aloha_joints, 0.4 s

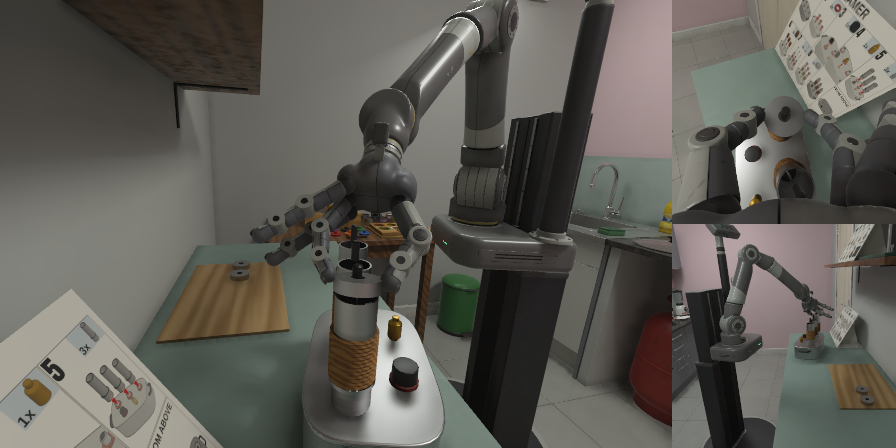R joints -58 16 -12 115 73 28 -18, 421 544 278, 17 72 -67, 98 -21 3, 51, tips 0 -38 177, 30 124 157, 0 37 180, -30 124 157. Torso joints 743. Base. Camera 446 896 419, 2 -97 -24, -100 -3 4
[-1.017, 0.276, -0.209, 2.013, 1.278, 0.492, -0.306, 0.34, 0.000, -0.038, 0.177, 0.030, 0.124, 0.157, 0.000, 0.037, 0.180, -0.030, 0.124, 0.157, 0.743, 0.000, 0.000, 0.000]

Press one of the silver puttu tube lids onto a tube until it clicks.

[-1.014, 0.289, -0.203, 2.009, 1.300, 0.487, -0.324, 0.24, 0.000, -0.034, 0.176, 0.030, 0.124, 0.157, 0.000, 0.030, 0.179, -0.030, 0.124, 0.157, 0.743, 0.000, 0.000, 0.000]
